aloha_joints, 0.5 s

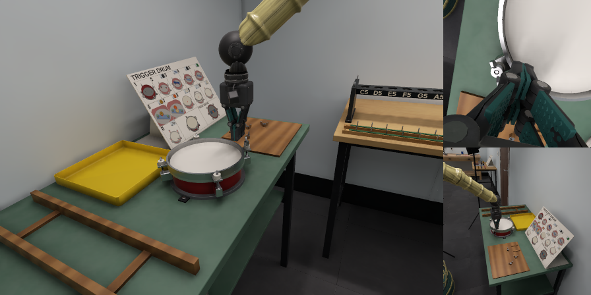R joints 141 13 17 98 -27 -50 -66, 777 -182 109, 0 1 -100, 100 -1 0, 0. Torso joints 527. Base. Camera 491 482 417, 41 -80 -44, -90 -43 -6
[2.470, 0.224, 0.298, 1.705, -0.463, -0.868, -1.147, 0.00, 0.527, 0.000, 0.000, 0.000]

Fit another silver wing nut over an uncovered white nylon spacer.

[2.470, 0.223, 0.300, 1.691, -0.461, -0.882, -1.151, 0.00, 0.527, 0.000, 0.000, 0.000]
